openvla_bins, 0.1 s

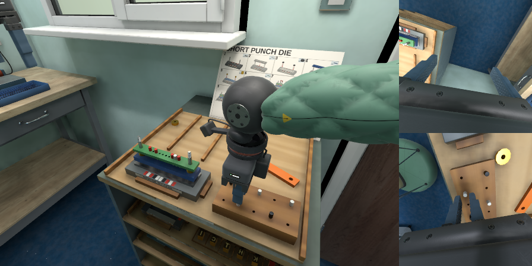R 86 129 428, 3 83 56, 45 -52 73, 17. L -427 -168 458, 3 83 56, -93 -18 32, 110. Base. Camera 431, -3 -83 -56

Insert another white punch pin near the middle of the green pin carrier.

128 132 131 128 128 128 39 128 128 128 128 128 128 255 128 128 128
